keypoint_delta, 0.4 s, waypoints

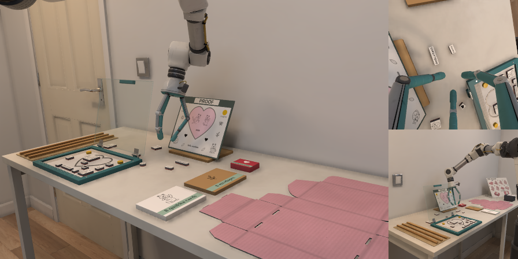R -113 304 1173, -22 95 -22, -97 -22 4, 41, tips 0 -26 200, 23 13 199, -23 13 200. Base. Camera 394, -1 23 97, 100 4 0

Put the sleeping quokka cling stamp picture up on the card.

R464490589496504541521503480t500500500i500501501m500501500 B500500500
